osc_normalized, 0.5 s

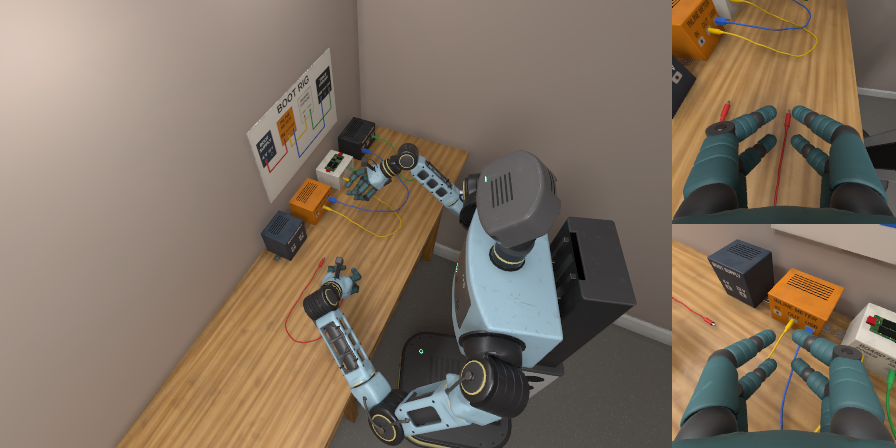R 445 -389 952, 77 19 -61, 25 -97 1, 16, tips 19 -16 131, 19 16 131, -19 16 131, -19 -16 131. L 416 -87 917, -13 -74 -66, -99 16 1, 15, tips 19 16 131, 19 -15 131, -19 -16 131, -19 16 131. Base. Camera 260 455 1945, 18 -57 -80, -98 -19 -8

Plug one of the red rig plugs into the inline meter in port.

[0.000, 0.000, 0.000, 0.000, 0.000, 0.000, 0.72, 0.000, 0.000, 0.000, 0.000, 0.000, 0.000, 0.000, 0.000, 0.000, 0.000, 0.000, 0.000, -0.018, -0.042, -0.101, -0.073, 0.009, -0.165, 0.73, 0.000, 0.000, 0.000, 0.000, 0.000, 0.000, 0.000, 0.000, 0.000, 0.000, 0.000, 0.000, 0.000, 0.000, 0.000]
